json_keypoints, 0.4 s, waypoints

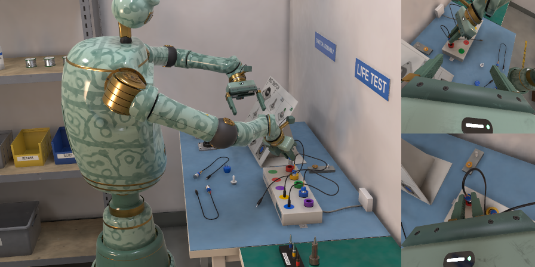R 606 89 106, 50 41 -76, 64 -77 0, 15. L 480 238 249, 20 -75 -63, -97 -26 0, 110. Base. Camera 182 -1699 898, 5 93 -35, 100 -7 -4
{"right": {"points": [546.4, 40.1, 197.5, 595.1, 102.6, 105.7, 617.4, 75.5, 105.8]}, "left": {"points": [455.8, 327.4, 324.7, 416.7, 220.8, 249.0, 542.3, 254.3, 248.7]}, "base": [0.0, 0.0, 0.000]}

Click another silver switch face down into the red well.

{"right": {"points": [544.9, 39.3, 192.5, 598.3, 95.8, 100.6, 611.0, 80.4, 100.7]}, "left": {"points": [455.7, 327.4, 324.6, 416.6, 220.7, 249.0, 542.2, 254.2, 248.6]}}
